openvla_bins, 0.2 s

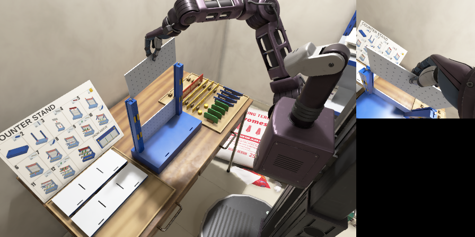R -89 -214 823, -15 79 60, -82 -43 36, 0, tips 13 34 105, 20 46 105, 6 45 106, -8 35 48, -18 35 44. Base. Camera 873, 0 -70 -72

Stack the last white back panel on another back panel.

128 131 130 128 128 128 0 128 128 128 128 128 128 128 128 128 128 128 128 128 128 128 128 128 128
